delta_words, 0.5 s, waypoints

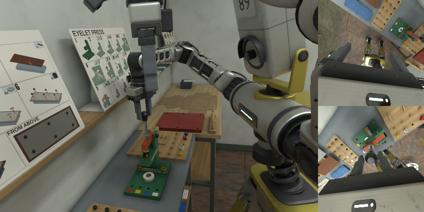R -82 306 729, 0 100 0, 65 0 76, 42. L -21 81 383, 0 100 0, -4 0 100, 110. Base. Camera 1429, -3 35 94, 100 8 0

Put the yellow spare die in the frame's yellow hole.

R right 1 up 17 away 1 tipaway 0 open 4 L right 0 B500500500
